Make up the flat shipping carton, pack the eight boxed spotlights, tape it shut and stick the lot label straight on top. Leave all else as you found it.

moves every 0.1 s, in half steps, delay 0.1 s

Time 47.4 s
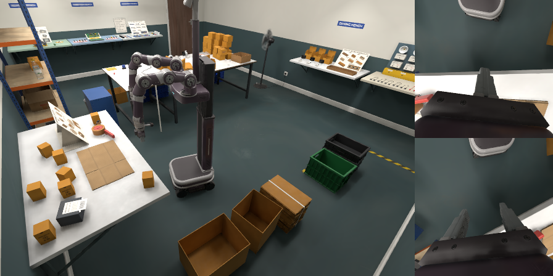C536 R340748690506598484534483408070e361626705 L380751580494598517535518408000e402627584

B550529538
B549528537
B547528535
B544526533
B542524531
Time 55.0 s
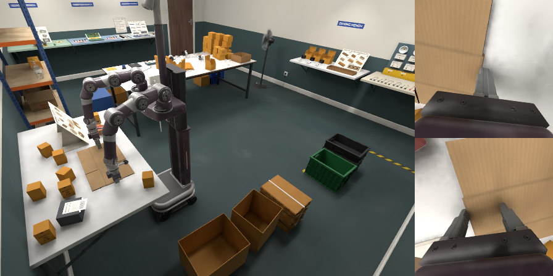C536 R291766585509599486559484421071e304644601 L356772495490599513559517421000e378649503

R511468492
R511462490 L501502506502500502500
R512458488 L499500508
R512452488 L498500511507500503500
R514448488 L496498513511500506500
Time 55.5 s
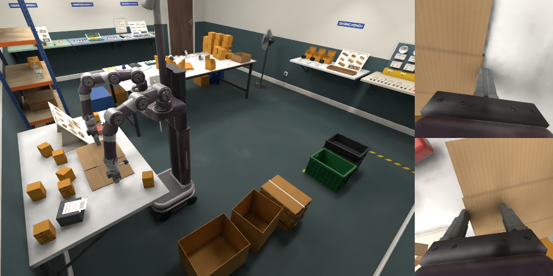C536 R292755583509599487559484421071e305632599 L356772495489598515559518421000e379649503

R515444483 L494496515514500510500
R519442479 L492496515516500512500
R524444474 L490496516516500513500
R527446469 L490496516518498513500
R529454465500500498500 L493496517518500513500
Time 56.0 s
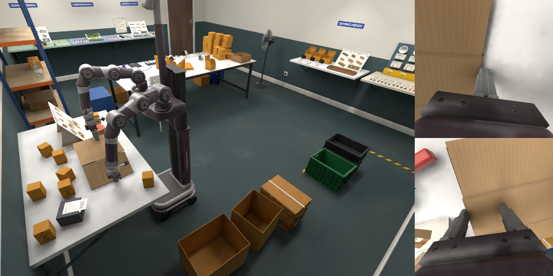C536 R296741578509599487559484421071e308619596 L354771497481595525556532424000e382651501

R532458460 L492496515519500515500
R535464456502500500500 L492496515519500515500
R535472454505500503500 L492496515521500515500
R537480451505500505500 L492496515521500515500
R538486449507500505500 L490496516521500517500
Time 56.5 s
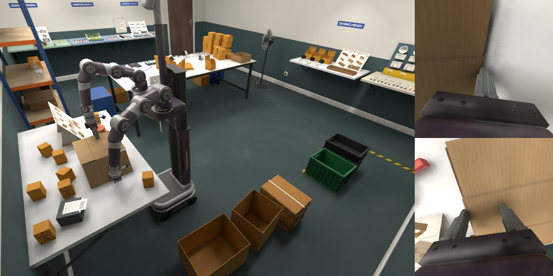C536 R304730568506599491559490420070e317609588 L353771499470586540551550430000e387656498

R538494449507500505500 L490496516521498517500
R538504449507500505500 L490496516521500515500
R538514451507500507500 L490494516521500515500
R537522455507500507500 L496494513518500513500
R532528462 L524486496
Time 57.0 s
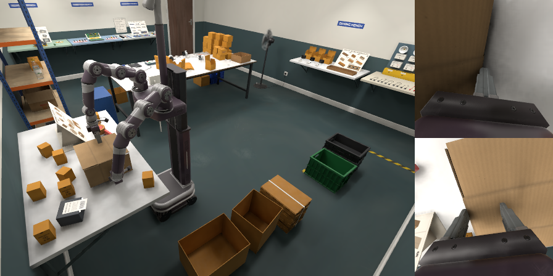C536 R315728553501600498560497420070e329606577 L352770502459573554544568441000e393666498

R527530469 L555474477
R525532469 L570460470
R527534467 L573456474502500502500
R525538469 L569452474
R525536469 L569448474
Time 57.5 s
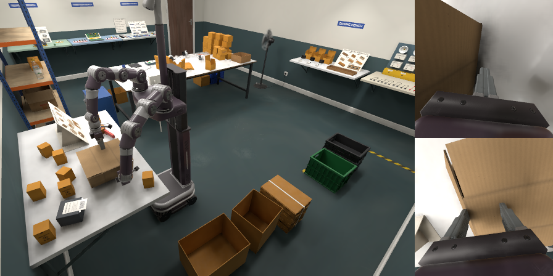C536 R323733543500600500559500420070e337612569 L367762495457570556542571443000e402660490

R524530472 L567442479
R522526474 L566438483
R514514486 L564436485
R506504497500500500500 L559438486
L536460494
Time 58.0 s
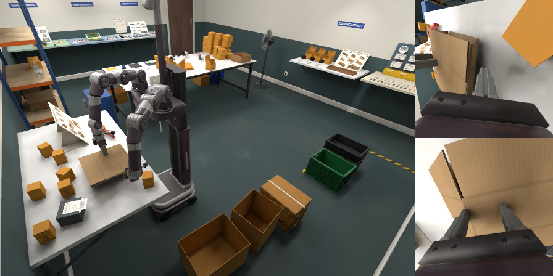C536 R327740536500600500559500420070e342620564 L385747489457571556542571443000e415644483

hold
hold
L500498502
hold
hold
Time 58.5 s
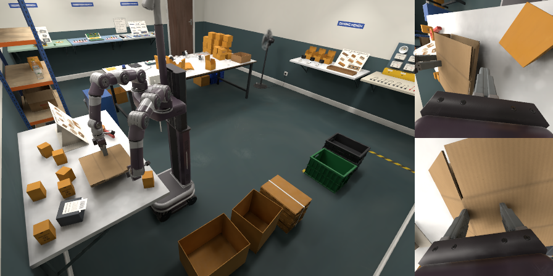C536 R328740536500600500559500420070e342621564 L388744489458571557542571443000e418639482

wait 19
R482476525
R464452551
R454448564
R450456567
R450462567500500498500
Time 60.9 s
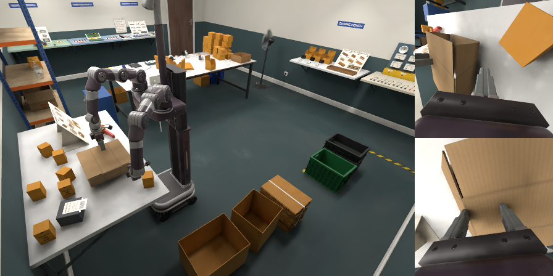C536 R321732544500600500560500420070e337612569 L388744489458570557542571444000e418640482

R452462567498500498500
R456448562498500498500
R462436553
R479456532
R494484513
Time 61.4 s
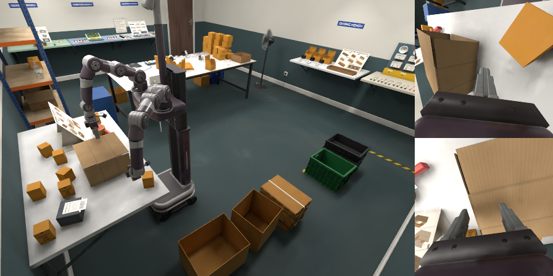C536 R309720560502600497560497420070e328599583 L388744489458570557542571444000e418640482

hold
R500498502500500500500
hold
hold
hold
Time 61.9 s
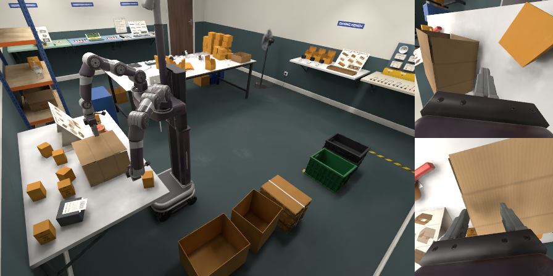C536 R308718562502600498560497420070e328597584 L388744488458570557542571444000e418640482

R500498502
hold
hold
hold
hold
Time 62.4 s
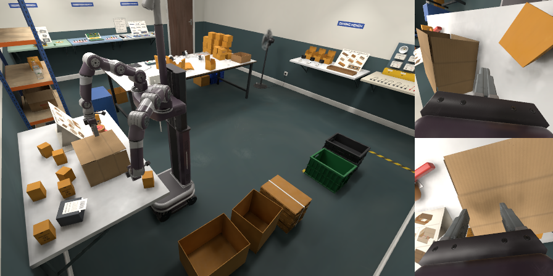C536 R308718562502600498560497420070e328597584 L388744488458570557542571444000e418640482

hold
hold
hold
R460500551497506509524 L472486501493484521540
R420500594495512517500 L445476497488468540540
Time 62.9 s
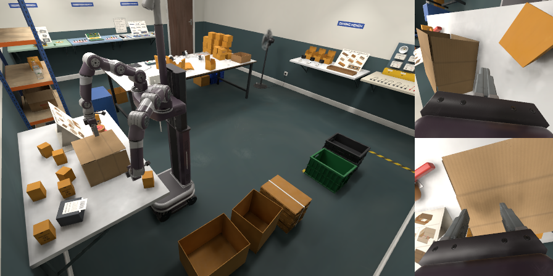C536 R308718562502600498560497420070e328597584 L388744489458570557542571444000e418640482

R423500586486514523500 L449478496484468537540
R435502559482516527500 L464484494483472529540
R440500544481518532500 L472486490484474527540
R445508546478514538500 L472488490482470527515
R444524556472510553500 L468488493472464527500
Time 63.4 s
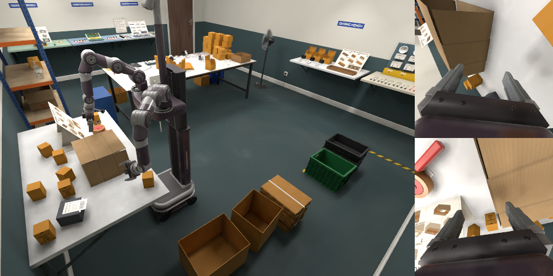C536 R290718580479597487549498413094e318596597 L376740487426558533534575444089e422639482

R451550561470506564500 L467490499462458527500
R465584559469500568500 L472496505455456520500
R486606537471492568500 L479504506449458511500
R512614500470484566500 L482512503445462501500
R530594483475482555500 L481522497441468489500
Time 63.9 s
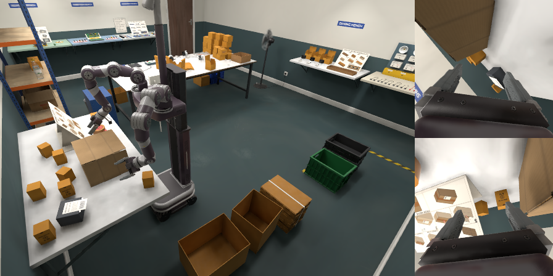C536 R278739592430561462549502413094e304645608 L367739486412544480544557431093e415647488

R525546490487490529500 L474528488441476477500
R512510500 L473534494444482469500
Re494508501 L480538515447488462500
L490532526458492466500
L499514516479496481500
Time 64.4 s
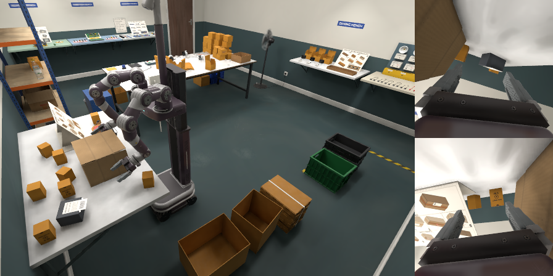C536 R282748590423544453554504416094e306659610 L361747486427543447563510423093e393656502

hold
hold
L502500500500498500500
hold
L500498502
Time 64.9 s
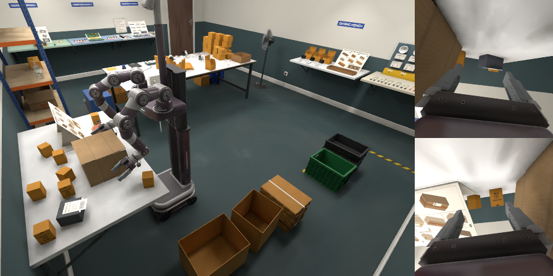C536 R282748590423544453554504416094e306659610 L361749488432544441565498424093e387658508

R503500495497498505500 L495500507497502505500
R509504480488496512500 L483504517490504514500
R515506471485496517500e515528491 L476506524489504518500e479550534
R520506472486496514500 L474504529490504516500
R518504475490496512500 L476502526492504512500
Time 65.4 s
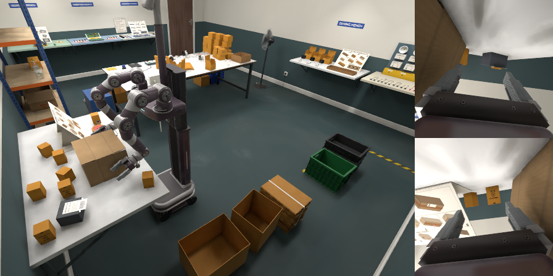C536 R283750586422535449555503417094e309665608 L357750491428535440564499423093e385665512

R518500477495496505500 L482500523
R515498483 L489500518500502502500
R509500490500498500500 L494500513
R505502495
hold
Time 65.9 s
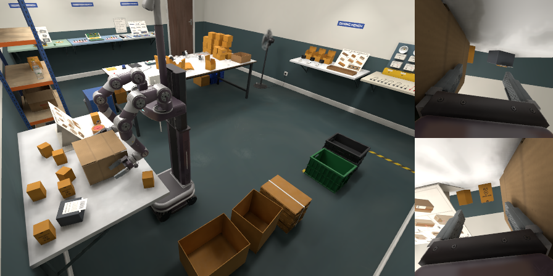C536 R286750581422529445558501418092e312669604 L353750496425529441562500421091e381668518

hold
hold
hold
Le488506500
R506494499504502499500 L499492504500500498500e485496496
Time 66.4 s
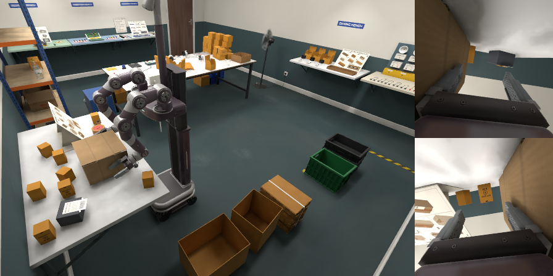C536 R286750581422529444558500419092e312669604 L353750496425529441562500421091e381668517

R506474497507502495500 L499474506505500493500
R507456495512502488500 L501454504510500486500
R511444494519502481500 L505444505517500479500
R517442495524502474500 L511442504522498474500
R519450495524502472500 L513450504522498472500
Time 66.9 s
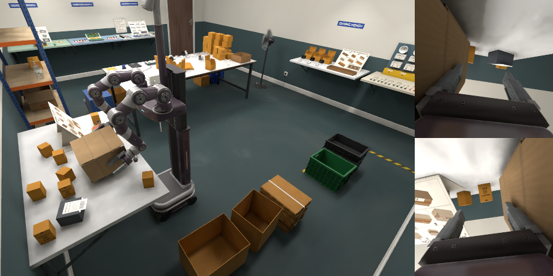C536 R287741581427544448558502419091e309655601 L354741496429544445561500421091e378654513

R519458495524502472500 L515458504521498470500
R519466493526502471500 L517464503521498468500
R521468494526502471500 L517466503521496468500
R523470494525500469500 L517468505521496468500
R524474496525500469500 L519472507523498468500
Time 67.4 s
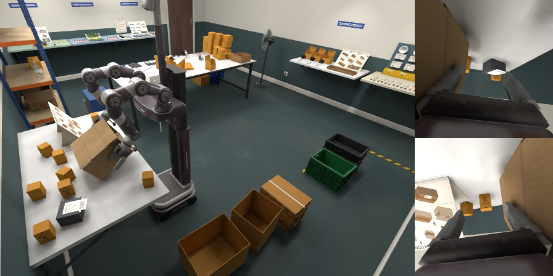C536 R292730580445575463560504420091e312620594 L359730495449575457563498422091e378620511

R524478498523500470500 L517476507523500468500
R524482496523500470500 L517480507523500468500
R522486498523500470500 L518484509523498468500
R520488501523498468500 L514488510523498468500
R519492503523498468500 L512492512523500470500
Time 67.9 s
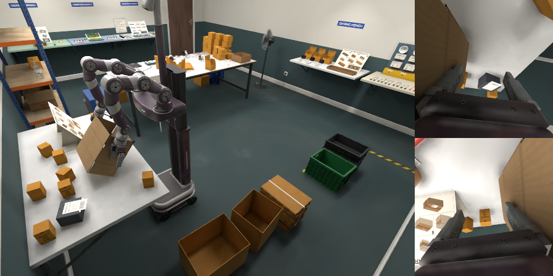C536 R296727580468592477561502421091e317606594 L364727496471592474563498422091e382605512

R517496503524500472500 L510496512522500474500
R515500504519500479500 L506498511517500479500
R513502504514500486500 L506500509512500484500
R511502502510500486500e503502495 L502500512512500486500e485502496
R512502502510500484500 L504502512512500486500
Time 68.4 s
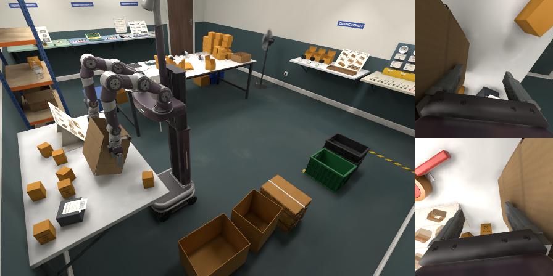C536 R299727581489599493562501421091e318602594 L365726497490599490562499422091e383602513

R515506506515500479500 L512508514515502479500
R520514511522500474500 L517514517520500474500
R518520509524500472500 L512520514523500470500
R517528507524500472500 L509526515523500470500
R515528506520500476500 L509526515520500474500
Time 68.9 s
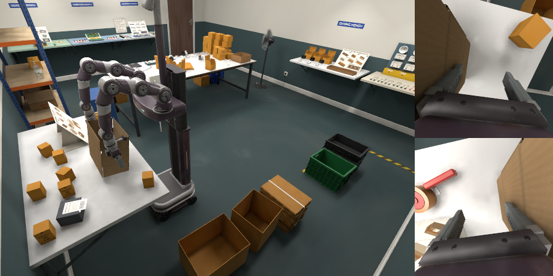C536 R301730583512599508562499421092e316608593 L368731499511599509562501421091e379607510

R513522506515500483500 L506522513515500481500
R511522502511500490500 L506522511508500488500
R508522501 L505522505
R498516512500500500500 L513516492500500500500
R486506527 L523508478
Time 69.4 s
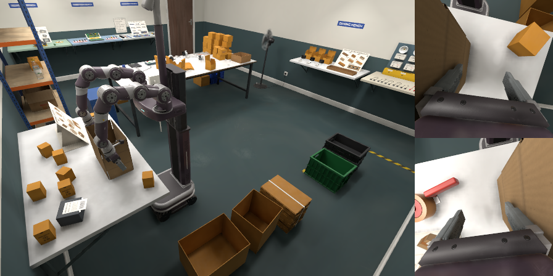C536 R302737585524596517562499421093e313619590 L369737500522596519562501422093e376618507

R486502523500500500500 L519502479500500500500
R493498509 L509498492
hold
hold
hold
hold
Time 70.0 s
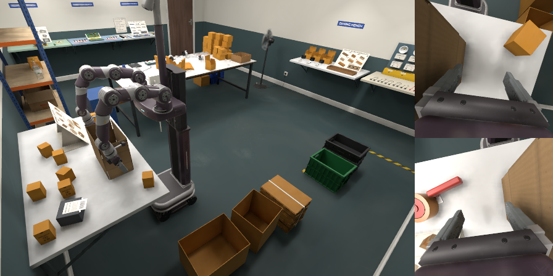C536 R300738588524596517562498421094e311620593 L372738497522596519562502422093e379619505

hold
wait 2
R506454501498494500460 L507454503500506502460
R510414500494484501460 L511414504501516506460
R512416498486458500460 L508418511502540514460
R513440492480434499460 L501442516505564519460
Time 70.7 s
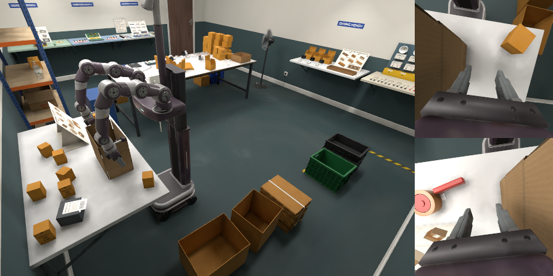C536 R301727588522596515569496427053e313611594 L373727497520596517554504416045e381610506

R512454486480424499460 L491454518506576521460
R511460480480422501500 L485460517504578522484
R511462480480422503500 L485462517501578520500
R515460479483422505500 L485462519499578518500
R517460479485420507500 L483460519499578518500
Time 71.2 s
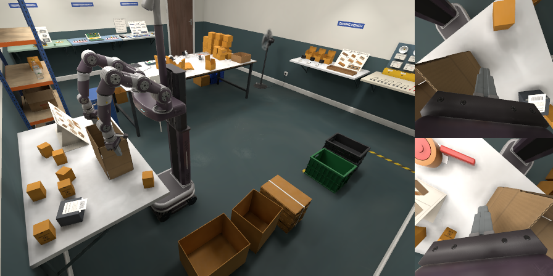C536 R305714582510599507600490500000e323594595 L370714502509599507477509403000e384593516

R517462479485420507500 L483460517497578517500
R515462479487420508500 L483462517494580515500
R517466479489426510500 L479468520494574511500
R527490465495452505500 L467490532495548507500
R537518451 L456516542
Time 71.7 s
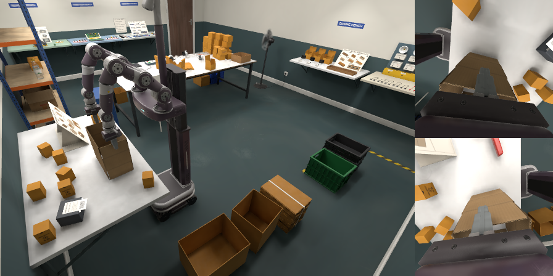C536 R309706577500600500580500560000e330586595 L364706507500600500424500435000e386585523

R541532442 L454532550
R541538444 L456538552
R539550455 L465550546
R533562468 L476562538
R526570475 L481570530
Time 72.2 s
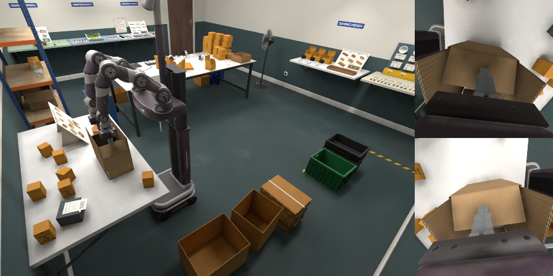C536 R319719562500600501578500562000e335597581 L352719520500600499422500438000e373596531

R519574481 L485572521
R508576497 L497576507
R494574511 L509574492
R478556528 L522556476
R472534539 L531534466
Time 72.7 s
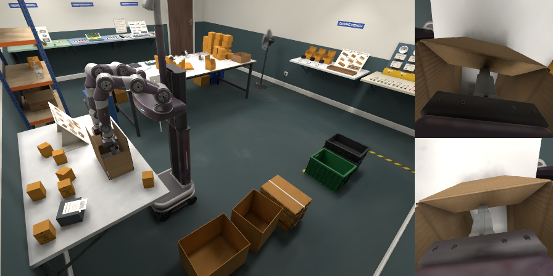C536 R320736561500600501578499562000e332611575 L351736521500600500422500438000e366610529

R483514529 L524516476
hold
R501498504
hold
hold
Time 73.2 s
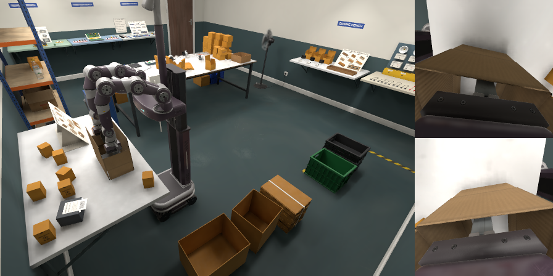C536 R317739566500600500578500562000e327614577 L355739517500600500422500438000e367614524

hold
L502498500
hold
hold
R504496499 L499496504
R515484483 L485484521
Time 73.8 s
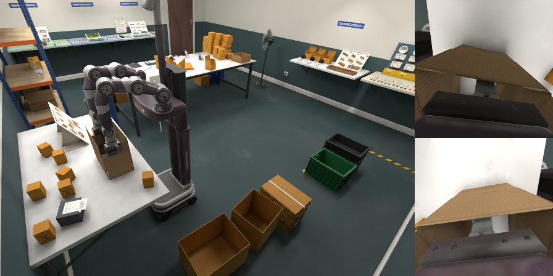C536 R317739565500600500578500562000e328614577 L355739517500600500422500438000e367614524

R529468467 L473466535
R527450467 L475450533
R521434478 L484436525
R510416488 L492416513
R503402495 L499400504
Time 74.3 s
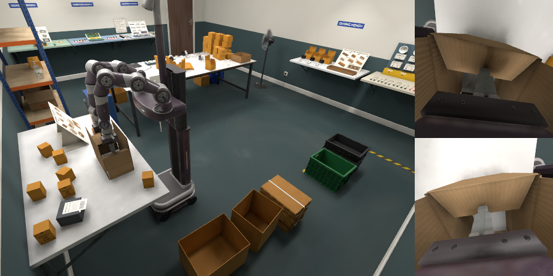C536 R322727559500600500578500562000e335606576 L350727524499600499422499438000e368605531

R502396500 L502394502
R500396502500502500540 L498396502502500500540
R502412510500520500540 L479412506502500498540
R503432518500542500540 L453430508500500498531
R501460530500568498540 L423462513
